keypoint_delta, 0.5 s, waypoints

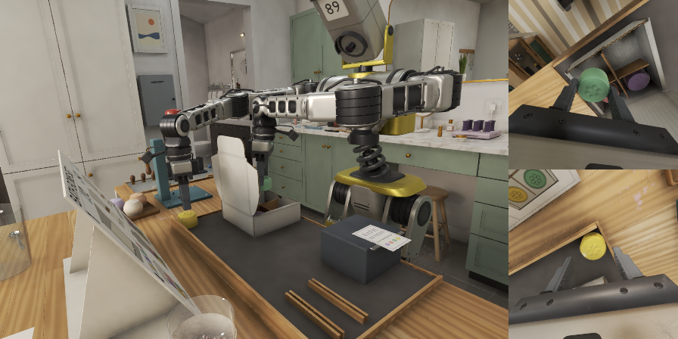R -210 280 774, 1 100 0, -32 0 95, 68. L 8 248 843, -10 100 2, -20 0 -98, 53. Base. Camera 363, -2 25 97, 100 6 0

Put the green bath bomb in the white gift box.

R500532499498500500498499500 L499524500505500503493500493
